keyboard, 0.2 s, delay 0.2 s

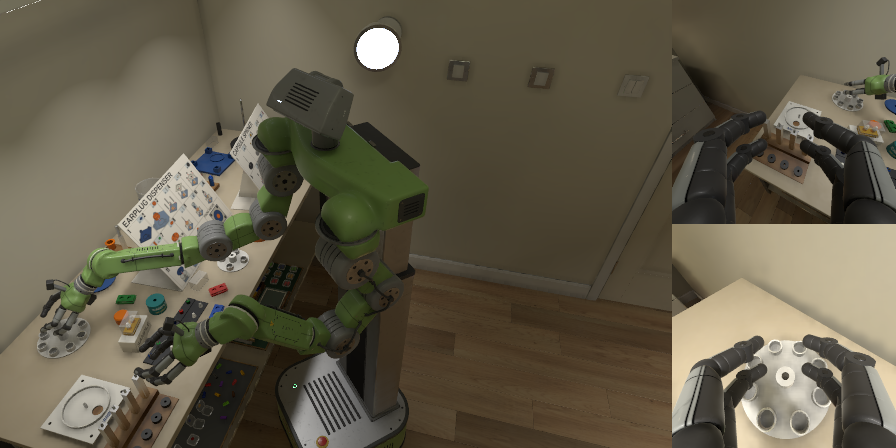R -844 1072 844, -71 62 -35, -44 0 90, 42, tips 18 -29 147, 18 29 147, -18 29 146, -18 -29 147. L -428 887 586, -88 45 -14, -15 0 99, 40, tips 18 28 147, 18 -28 147, -18 -28 147, -18 28 147. Base. Camera 1150, -1 64 77, 100 1 0

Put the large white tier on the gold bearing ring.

R> f6 w1
